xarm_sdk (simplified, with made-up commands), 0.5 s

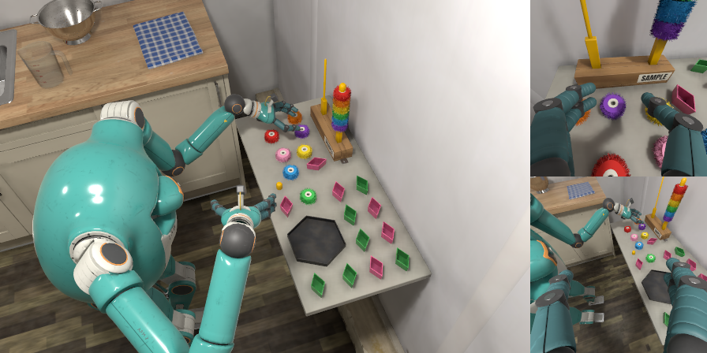R 367 -80 360, 3 81 -58, 100 -5 -2, 126, tips 0 -75 146, 12 74 147, -12 74 147. L 547 458 93, 87 6 -48, 6 -100 -1, 64, tips 0 41 146, 12 -40 147, -12 -40 147. Base. Camera 439 -786 1349, -1 62 -78, 100 -7 -7
right.set_servo_cartesian([366.9, -79.6, 360.1, -177.7, -54.5, 85.1])
right.set_gripper_position(850)
right.move_thumb(0.0, -74.9, 145.6)
right.move_index(11.5, 73.6, 146.7)
right.move_middle(-11.5, 73.6, 146.7)
left.set_servo_cartesian([546.5, 458.0, 92.8, -178.3, -61.0, 1.7])
left.set_gripper_position(429)
left.move_thumb(0.0, 41.0, 145.6)
left.move_index(11.5, -39.8, 146.7)
left.move_middle(-11.5, -39.7, 146.7)
base.move(0.0, 0.0, 0.0)

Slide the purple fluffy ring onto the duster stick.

right.set_servo_cartesian([366.9, -79.7, 359.9, -177.6, -54.5, 85.0])
left.set_servo_cartesian([548.2, 458.2, 84.0, -179.6, -58.0, 1.5])
left.set_gripper_position(433)
left.move_thumb(0.0, 41.3, 145.6)
left.move_index(11.5, -39.4, 146.7)
left.move_middle(-11.5, -39.3, 146.6)
base.move(-0.2, 0.1, 0.0)
